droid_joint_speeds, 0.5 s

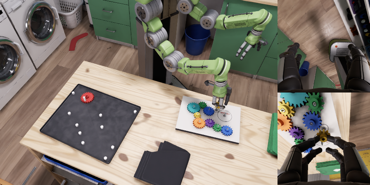R joints -13 20 25 79 127 141 28, 605 -71 90, 24 9 -97, -35 94 0, 17, tips 18 -17 146, 18 16 146, -18 13 145, -18 -12 145. L joints 26 -35 91 61 71 -160 135, 397 350 97, 0 0 -100, 0 -100 0, 126, tips 18 74 147, 18 -74 147, -18 -74 147, -18 74 147. Torso joints 637. Base. Camera 1037 -808 1148, -55 30 -78, 52 85 -4

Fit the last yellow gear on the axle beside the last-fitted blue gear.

[0.02, -0.01, 0.02, -0.02, 0.06, 0.01, -0.21, 0.98, 0.000, 0.000, 0.000, 0.000, 0.000, 0.000, 0.000, 0.000, 0.000, 0.000, 0.000, 0.000, 0.00, 0.00, 0.00, 0.00, 0.00, 0.00, 0.00, 0.00, 0.000, 0.000, 0.000, 0.000, 0.000, 0.000, 0.000, 0.000, 0.000, 0.000, 0.000, 0.000, 0.000, 0.000, 0.000, 0.000]
